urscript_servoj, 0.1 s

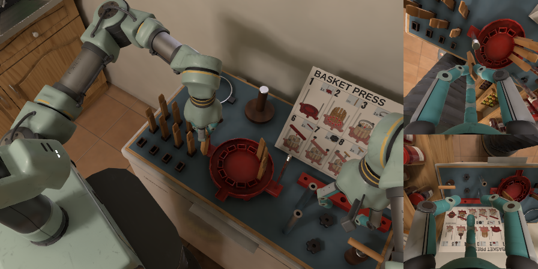R joints 121 46 -97 91 -117 132 102, 488 -286 363, 0 0 -100, 23 97 0, 44, tips 0 -30 146, 26 15 146, -26 15 147. L joints 104 27 -88 113 -113 113 34, 420 82 247, 0 0 -100, 96 -27 0, 4, tips 0 14 148, 7 -4 147, -7 -4 147. Torso joints 409. Base. Camera 141 -289 990, 31 42 -85, 78 -63 -3
servoj([2.1085, 0.8036, -1.6944, 1.5913, -2.0360, 2.3016, 1.7778]) # right
rq_move(176) # right
set_thumb([0.000, -0.030, 0.146]) # right
set_index([0.026, 0.015, 0.146]) # right
set_middle([-0.026, 0.015, 0.147]) # right
servoj([1.8164, 0.4752, -1.5428, 1.9734, -1.9664, 1.9765, 0.5872]) # left
rq_move(247) # left
set_thumb([0.000, 0.014, 0.148]) # left
set_index([0.007, -0.004, 0.147]) # left
set_middle([-0.007, -0.004, 0.147]) # left
set_torso([0.409])
set_base([0.000, 0.000, 0.0000])

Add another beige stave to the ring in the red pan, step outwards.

set_index([0.025, 0.015, 0.146]) # right
set_middle([-0.026, 0.015, 0.146]) # right
servoj([1.7893, 0.3069, -1.5755, 1.6125, -2.0188, 1.9815, 0.7288]) # left
rq_move(255) # left
set_thumb([0.000, 0.003, 0.143]) # left
set_index([0.003, 0.005, 0.143]) # left
set_middle([-0.003, 0.006, 0.142]) # left
set_base([0.000, 0.000, -0.0005])
